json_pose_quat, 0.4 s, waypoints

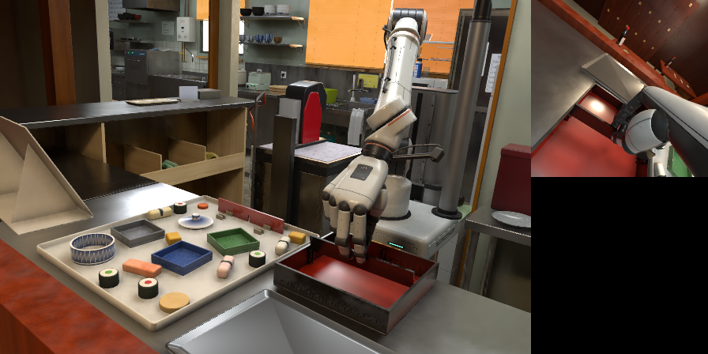R 514 153 1009, -3 0 -100, 100 -1 -3, 0, tips 21 57 176, 33 77 178, 9 77 178, -14 61 79, -31 59 72. Base. Camera 1295 524 1407, -75 -60 -28, -64 77 5
{"arm": {"position": [0.514, 0.153, 1.009], "rotation": [0.011, -0.710, -0.704, 0.008], "gripper": 0.000, "thumb": [0.021, 0.057, 0.176], "index": [0.033, 0.077, 0.178], "middle": [0.009, 0.077, 0.178], "ring": [-0.014, 0.061, 0.079], "little": [-0.031, 0.059, 0.072]}, "base": [0.000, 0.000, 0.000]}

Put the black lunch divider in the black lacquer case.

{"arm": {"position": [0.505, 0.151, 1.005], "rotation": [-0.023, -0.708, -0.705, -0.031], "thumb": [0.023, 0.081, 0.167], "index": [0.031, 0.064, 0.173], "middle": [0.008, 0.066, 0.172], "little": [-0.030, 0.059, 0.072]}, "base": [0.000, 0.000, 0.001]}
